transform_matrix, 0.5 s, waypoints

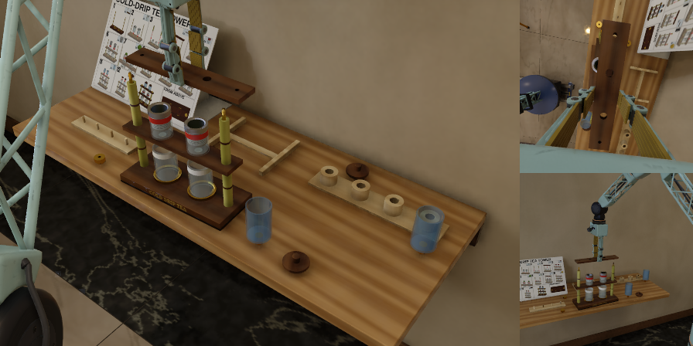R 818 196 340, 2 -1 -100, 98 -22 2, 57. Base. Camera -164 -387 957, 72 30 -63, 39 -92 0
matrix: 0.219 0.975 0.023 0.818 0.976 -0.219 -0.005 0.196 0.000 0.023 -1.000 0.340; gripper: 0.057
base: 0.000 0.000 0.000

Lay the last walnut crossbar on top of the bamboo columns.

matrix: 0.210 0.978 0.001 0.793 0.978 -0.210 0.006 0.218 0.006 0.000 -1.000 0.323; gripper: 0.047
